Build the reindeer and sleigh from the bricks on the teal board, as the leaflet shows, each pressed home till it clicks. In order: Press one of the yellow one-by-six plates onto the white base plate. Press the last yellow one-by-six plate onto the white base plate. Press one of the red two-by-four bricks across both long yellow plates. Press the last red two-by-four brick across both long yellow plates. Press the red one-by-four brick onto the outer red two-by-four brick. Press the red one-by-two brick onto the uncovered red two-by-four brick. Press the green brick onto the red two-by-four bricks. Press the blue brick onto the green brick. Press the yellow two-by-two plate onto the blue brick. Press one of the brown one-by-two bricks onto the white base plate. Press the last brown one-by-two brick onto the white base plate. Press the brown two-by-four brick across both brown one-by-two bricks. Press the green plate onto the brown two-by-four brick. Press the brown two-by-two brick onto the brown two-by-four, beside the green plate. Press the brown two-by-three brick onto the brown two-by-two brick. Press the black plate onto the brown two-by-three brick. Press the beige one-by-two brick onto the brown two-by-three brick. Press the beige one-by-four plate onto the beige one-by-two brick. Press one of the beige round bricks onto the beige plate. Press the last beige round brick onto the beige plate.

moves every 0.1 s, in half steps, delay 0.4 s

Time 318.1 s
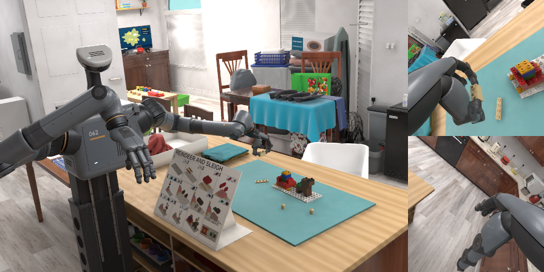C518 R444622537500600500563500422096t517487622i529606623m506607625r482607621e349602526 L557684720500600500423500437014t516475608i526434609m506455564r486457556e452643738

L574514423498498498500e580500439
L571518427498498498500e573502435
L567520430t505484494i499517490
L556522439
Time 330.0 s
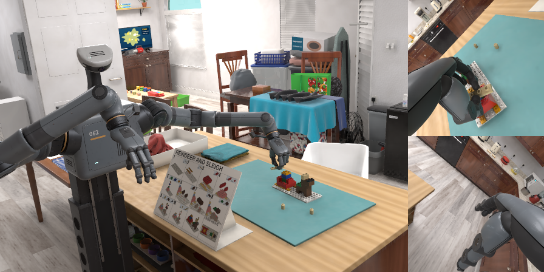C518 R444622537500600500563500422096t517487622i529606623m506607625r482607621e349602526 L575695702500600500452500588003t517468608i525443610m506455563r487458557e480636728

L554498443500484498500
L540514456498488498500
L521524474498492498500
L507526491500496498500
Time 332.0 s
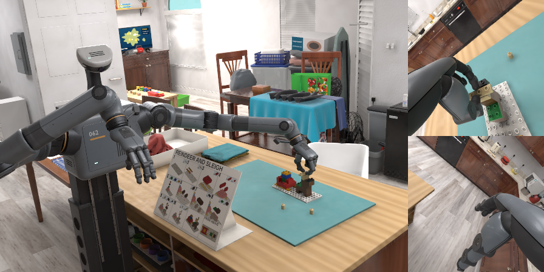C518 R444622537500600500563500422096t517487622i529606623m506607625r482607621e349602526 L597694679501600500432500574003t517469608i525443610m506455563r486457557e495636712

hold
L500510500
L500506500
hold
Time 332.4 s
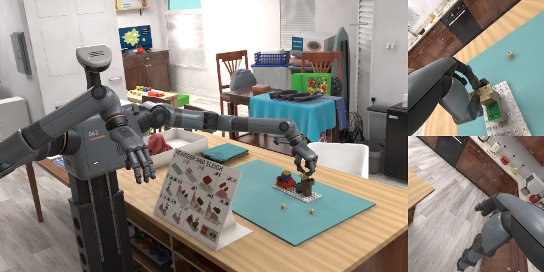C518 R444622537500600500563500423096t517487622i529606623m506607625r482607621e349602526 L597695679501600500432501574003t517469607i525443610m506455563r486457557e495637712

hold
hold
L500502500t502492497i499509494
L500500500t500501500i500501500
L500498500i500499500
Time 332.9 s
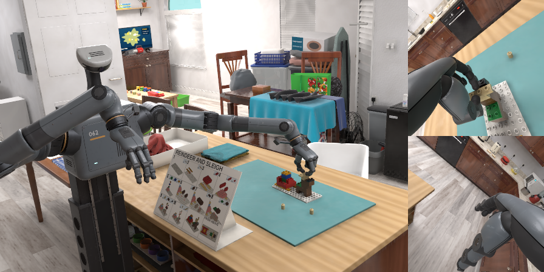C518 R444622537500600500563500422096t517487622i529606623m506607625r482607621e349602526 L597695679501600500432500574003t517469608i525443610m506455563r486457557e495637712

L500496500t500502500i500498500
L498484498t500502500i500497500
L495470493500498502500t500503500i500496500m500500501
L476468480500496502500t500508500i501490499m500501505r500502504
L454476459500494500500t501506500m500502507r500503506
L437496446500492500500t501503500m500501507r500502507e463482549
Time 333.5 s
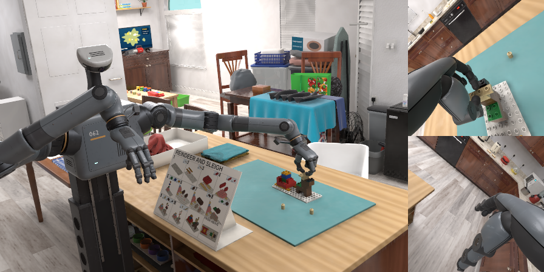C518 R445622537500600500563500422096t517487622i529606623m506607625r482607621e349602526 L597695679500600500432500574005t517470608i525442610m506455563r486457557e495637712

L430514439500492500500m500500506r500501505e468490539
L430532439500492500500t500499500m500499504r500500504
L433546441500492500500
L441554446500494502500m500500501
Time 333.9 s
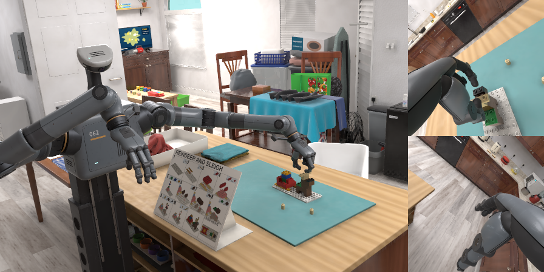C518 R445622537500600501563500422096t517487622i529606623m506607625r482607621e349602526 L590689672500600500429500571016t517477607i526432609m506457569r487460562e489633721

L448560455498494502500m500500501
L465558468498494500500
L480554482
L491544491
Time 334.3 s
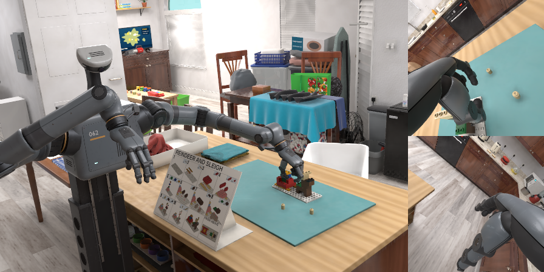C518 R444622537500600500563500422096t517487622i529606623m506607625r482607621e349602526 L575697659500600501425499566016t518476607i526431609m506456574r487460566e484635725

L496532498
L500516502
hold
hold
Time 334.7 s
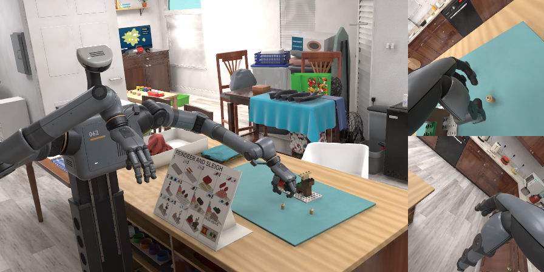C518 R444622537500600500563500422096t517487622i529606623m506607625r482607621e349602526 L568709653499600500423499564016t518476607i526431609m506456575r487460567e481642724

hold
hold
L498518498
L496536498500498498500
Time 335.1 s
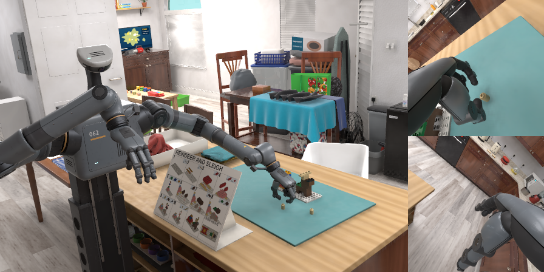C518 R444622537500600500563500422096t517487622i529606623m506607625r482607621e349602526 L568712653499600500423500564016t518476607i526431609m506456575r487460567e481643723

L498538500
L498530500
L498516500
hold
L500500500
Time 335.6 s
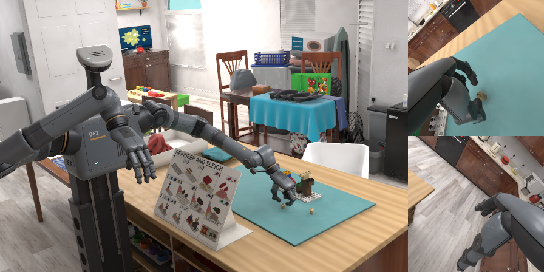C518 R444622537500600500563500422096t517487622i529606623m506607625r482607621e349602526 L568717653500600500423500563016t518476607i526431609m506456575r487460567e480647722

hold
Lt500497500i500503500
Lt500495500i500505500
hold
Li500505500
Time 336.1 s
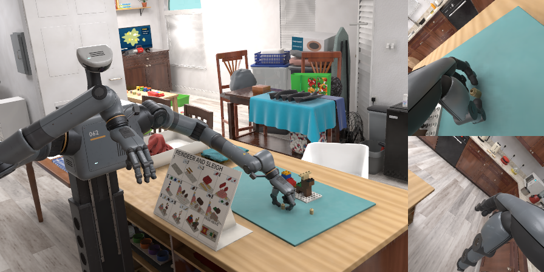C518 R444622537500600500563500422096t517487622i529606623m506607625r482607621e349602526 L567720653500600500423500563016t517476607i526431609m506456575r487460567e480648721

Li500505500
Lt500499500i500505500
Lt500498500i500505500
Lt500497500i500505500
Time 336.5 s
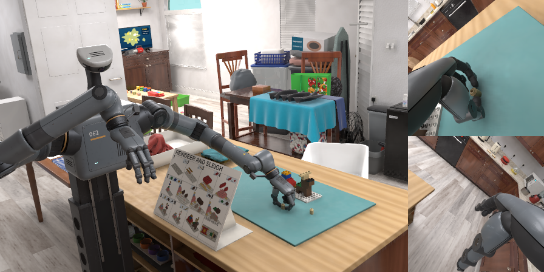C518 R444622537500600500563500422096t517487622i529606623m506607625r482607621e349602526 L567720653500600500423500563008t518471608i525437609m506456575r487460567e480648721

L500496500t500499499i500502499
L500484500t501493496i500507495m500500498r500500498
L500468500t502486493i499512491m500500497r500500497
L504450504t502485493i499513491m500500497r500500497
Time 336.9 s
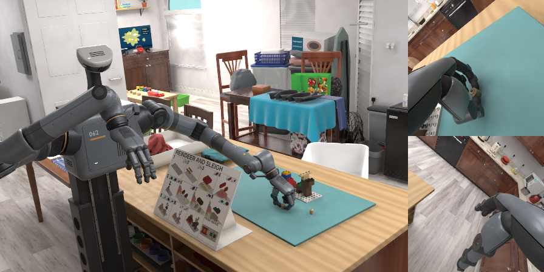C518 R444622537500600500563500422096t517487622i529606623m506607625r482607621e349602526 L567720653500600500423500563005t518470608i525442609m506456575r487460567e480648721

L509434509500498502500t503484493i499515491m500500497r500500497
L526428525500492502500t503488496i499512494m500500497r500500497
L542430540500488500500t502493498i499508496m500500497r500500497
L553434551500488500500m500500497r500500497
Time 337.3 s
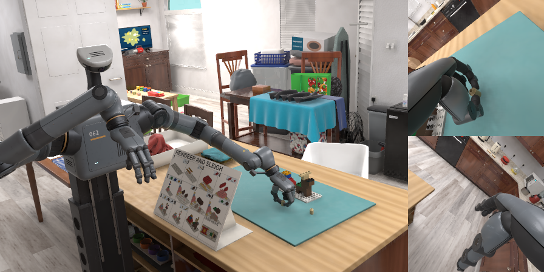C518 R445622537500600500563500422096t517487622i529606623m506607625r482607621e349602526 L568713653500600500423500563003t516469607i525443608m506456572r487460564e481645723

L557442556502488500500m500500497
L559448556502486500500m500500497r500499497
L557456552500486500500m500500497
L550470547500490500500
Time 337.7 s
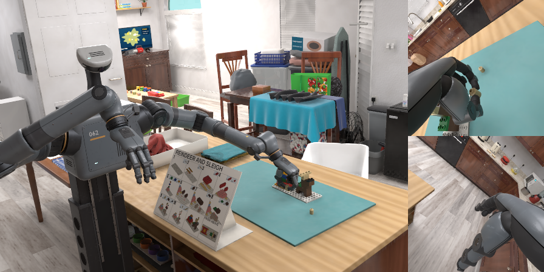C518 R444622537500600500563500423096t517487622i529606623m506607625r482607621e349602526 L576698661500600500418500558003t516468607i525443609m506456568r487460560e483637726

L541484538500492500500t503491497i499509495m500499498r500499499
L526502525500494500500t503490496i499511493r500498499
L513514511t503489496
L504512504
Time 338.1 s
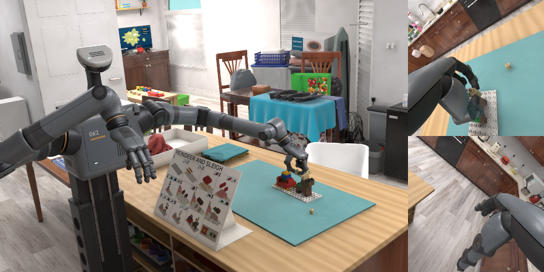C518 R444622537500600500563500422096t517487622i529606623m506607625r482607621e349602526 L588689673500600500413500550003t516468607i525443609m506456564r487459557e487633724

L500504502502498498500t503491496i499510494
L498500500t502493497i499508495
L498500500500500500500
L500500500
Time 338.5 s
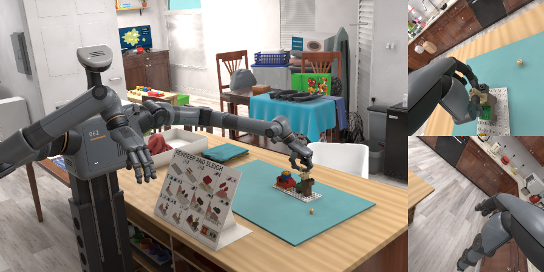C518 R445622537500600500563500422096t517487622i529606623m506607625r482607621e349602526 L592690676499600500412499547003t517468607i525443609m506455563r486457556e488633722

hold
L500500500500500498500
L498502500495500491500e487502511
L494504499491500485500
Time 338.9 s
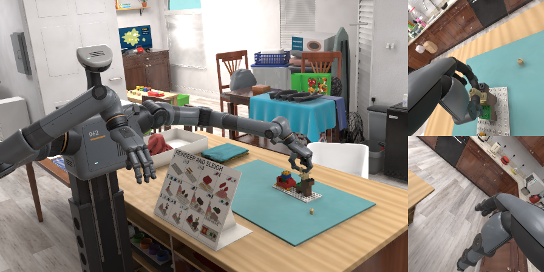C518 R444622537500600500563500422096t517487622i529606623m506607625r482607621e349602526 L592690676500600500412500547003t517469607i525443609m506455563r486457556e488633722

L494504499493500489500
Li499509495
L500502500
L500504498t503492497
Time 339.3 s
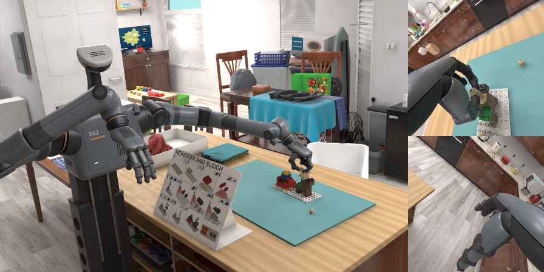C518 R445622537500600500563500422096t517487622i529606623m506607625r482607621e349602526 L592690676504600498412505547003t517469607i525443609m506455563r486457556e487634723

hold
L500500500
hold
hold
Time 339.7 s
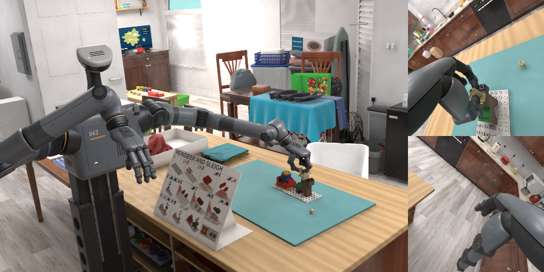C518 R444622537500600500563500422096t517487622i529606623m506607625r482607621e349602526 L592691676507600496412508547003t517469607i525443609m506455563r486457556e485635724

hold
L500502500
L500504502
L500506502
L500506500
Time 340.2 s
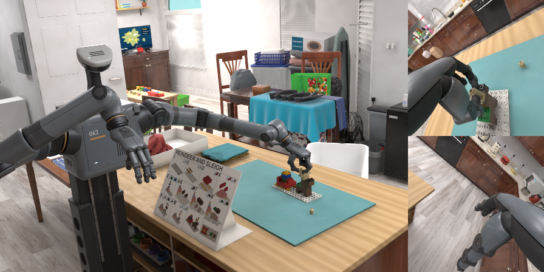C518 R444622537500600500563500422096t517487622i529606623m506607625r482607621e349602526 L592691676507600496412508547003t517469607i525443609m506455563r486457556e485635724

hold
L500504500i499510494
Lt502491496i499510493
Lt502489496i499512492
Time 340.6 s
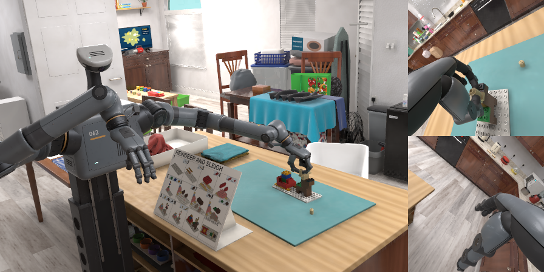C518 R444622537500600500563500422096t517487622i529606623m506607625r482607621e349602526 L592692676507600496412508547003t518469607i525443609m506455563r486457556e485636724

Lt502487495i499513491
Lt503485494i499515490
L500504500t503484493i499516489
L500506502
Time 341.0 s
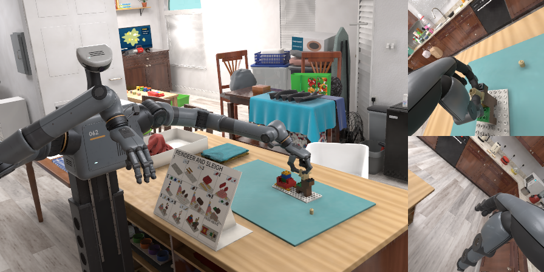C518 R444622537500600500563500422096t517487622i529606623m506607625r482607621e349602526 L592692676507600496412508547003t517469607i525443609m506455563r486457556e485636724

L500508502
hold
hold
L500508502
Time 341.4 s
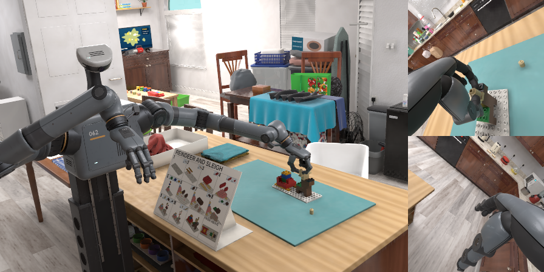C518 R444622537500600500563500422096t517487622i529606623m506607625r482607621e349602526 L592692676507600496412509547003t517469607i525443609m506455563r486457556e485636724

hold
hold
L500508500
hold
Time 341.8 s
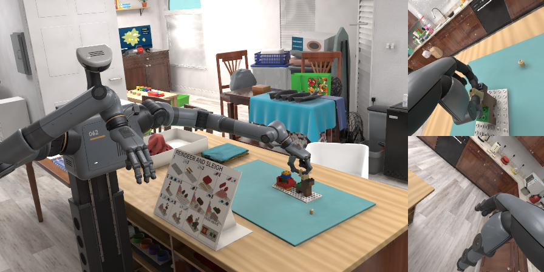C518 R444622537500600500563500422096t517487622i529606623m506607625r482607621e349602526 L592693676507600496412509547003t517469607i525443609m506455563r486457556e485636724

L500508502
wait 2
L500506502t502492497i499509495
L500502500t500499500i500501500
Lt500501500i500499500
L500498500t500502500i500498500
L500484500502500502500t500502500i500497500
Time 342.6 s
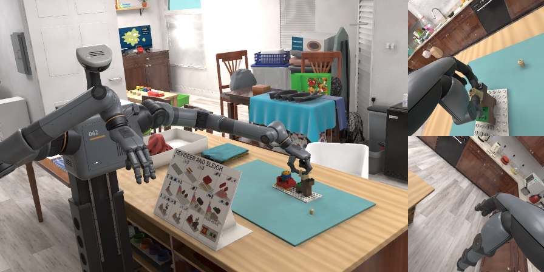C518 R444622537500600500563500422096t517487622i529606623m506607625r482607621e349602526 L591693676507600496412509547003t517469607i525443609m506455563r486457556e485636724

L503468494503500506500t500503500i500497500
L505462474505504509500t500508501i501490500m500501504r500502504
L505466450505508507500t501506501m500502507r500503506
L505494426503510506500t501502500i501494500m500502507r500502507
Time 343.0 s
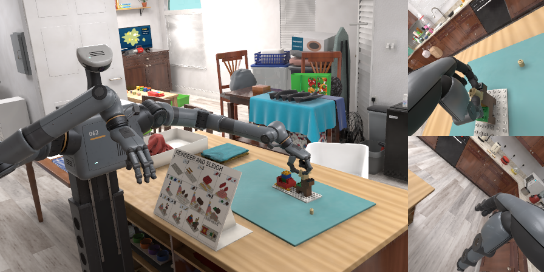C518 R445622537500600500563500422096t517487622i529606623m506607625r482607621e349602526 L591692676507600496412508547007t516471607i525441609m506455563r486457556e485635724

L507526410504512504500m500500506r500500506
L509546410502512502500m500499505r500500504
L506556416500512500500
L503562424500512498500r500500501
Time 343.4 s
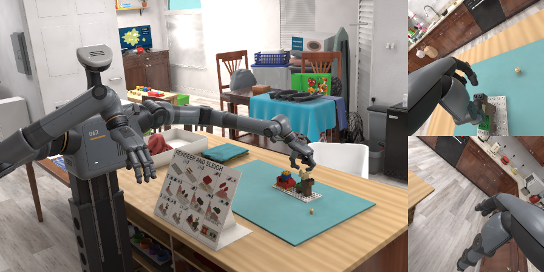C518 R444622537500600500563500423096t517487622i529606623m506607625r482607621e349602526 L592687666501600499414501551017t517477608i526431609m506457570r487460562e491632719

L502564434500512498500r500500501
L501562450498508500500
L501556464498506500500
L500544480
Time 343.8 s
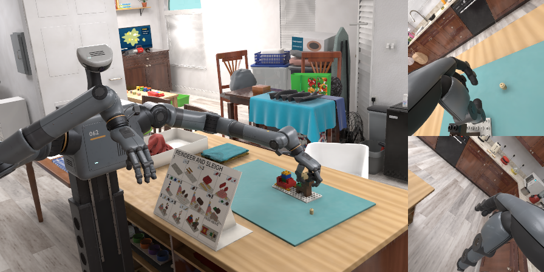C518 R445622537500600500563500422096t517487622i529606623m506607625r482607621e349602526 L594697649500600501419499558016t517476607i526431609m506456574r487460566e497637710

L501530492500502498500
L500514498500502498500
L498504502
hold
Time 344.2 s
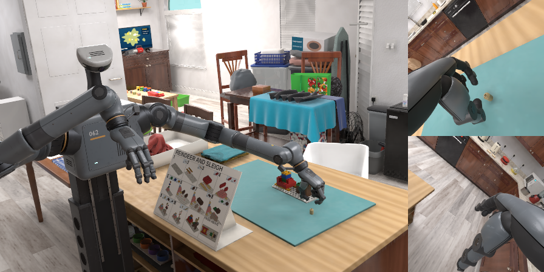C518 R444622537500600500563500422096t517487622i529606623m506607625r482607621e349602526 L594709639499600500422499563016t517476607i526431609m506456575r487460567e499645699

hold
L500516500
L498534498
L498536498
